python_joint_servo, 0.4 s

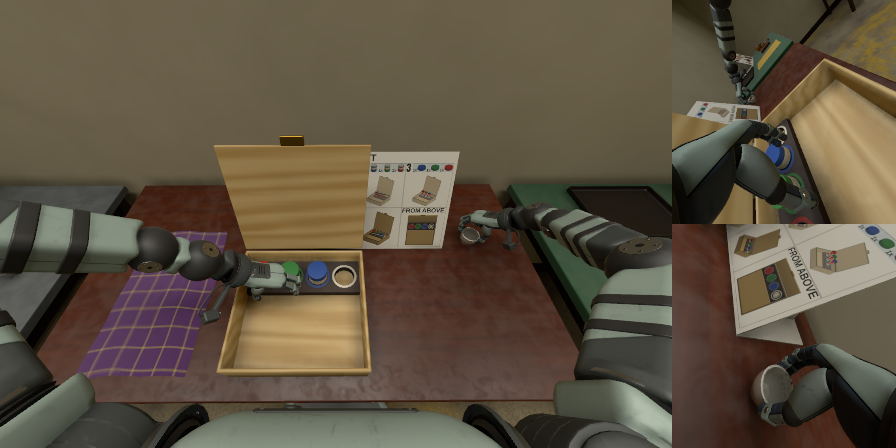R joints 94 49 32 54 -4 -37 -85, 579 -427 841, 1 0 -100, 77 63 1, 45, tips 13 9 104, 20 67 105, 5 68 105, -8 35 49. L joints 135 43 17 135 4 -3 -96, 347 134 937, 0 -1 -100, -22 98 -1, 73, tips 12 3 104, 19 -82 105, 5 -82 105, -8 -33 55. Torso joints 767. Base. Head 0 53. Camera 129 -1 1492, 60 0 -80, 0 -100 0
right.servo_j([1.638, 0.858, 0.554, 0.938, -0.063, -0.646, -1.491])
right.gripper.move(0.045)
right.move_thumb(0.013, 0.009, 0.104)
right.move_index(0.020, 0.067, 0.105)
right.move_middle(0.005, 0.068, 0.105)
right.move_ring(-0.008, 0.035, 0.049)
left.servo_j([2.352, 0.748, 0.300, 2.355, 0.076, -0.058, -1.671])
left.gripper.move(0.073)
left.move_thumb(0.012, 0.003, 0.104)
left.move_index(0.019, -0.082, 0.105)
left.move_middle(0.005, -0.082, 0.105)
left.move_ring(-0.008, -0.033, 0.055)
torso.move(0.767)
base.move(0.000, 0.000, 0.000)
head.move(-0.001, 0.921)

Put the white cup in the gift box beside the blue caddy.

right.servo_j([2.022, 1.008, 0.422, 1.413, 0.127, -0.451, -1.592])
right.gripper.move(0.031)
right.move_thumb(0.014, 0.027, 0.101)
right.move_index(0.019, 0.057, 0.104)
right.move_middle(0.005, 0.059, 0.103)
right.move_ring(-0.008, 0.036, 0.047)
left.servo_j([2.352, 0.748, 0.301, 2.356, 0.076, -0.058, -1.670])
left.move_index(0.020, -0.082, 0.105)
left.move_ring(-0.008, -0.034, 0.055)
head.move(0.002, 0.920)
